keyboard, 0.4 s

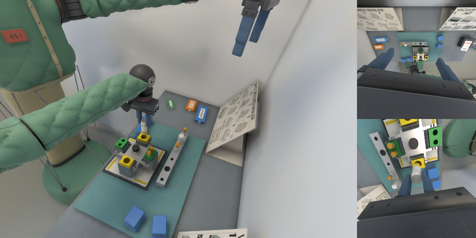R -87 525 528, 0 100 0, -94 0 35, 27. L 172 131 412, 0 100 0, -56 0 -83, 110. Base. Camera 740, 7 68 73, 99 -11 0

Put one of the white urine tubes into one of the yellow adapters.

R> a2 f11 w2 x3
